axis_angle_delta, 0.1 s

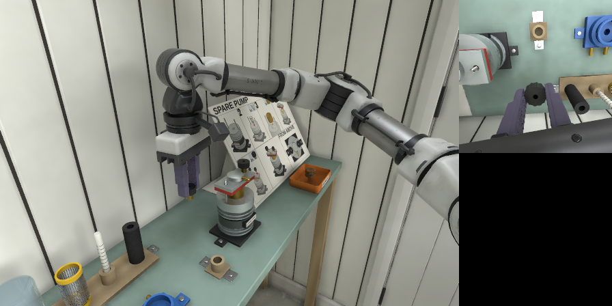R 680 216 166, 1 1 -100, -38 93 1, 27. Camera 276 469 445, 68 -61 -41, -67 -74 -2

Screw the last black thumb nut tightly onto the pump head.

position: -0.8 -3.1 3.9; rotation: -0.75 0.66 0.04 0.2; gripper: 1.6
